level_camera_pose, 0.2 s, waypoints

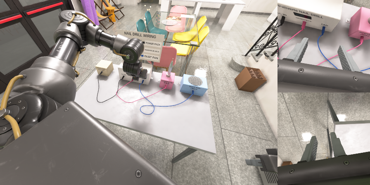R 456 502 61, 2 98 18, -100 0 10, 32. L 6 473 539, 17 79 59, 96 0 -28, 70. Camera 1474, 0 77 64, 100 0 0
R614625265502598518400500510032 L502618385517579559596500472070

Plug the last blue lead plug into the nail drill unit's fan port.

L501617384516579559596500473070
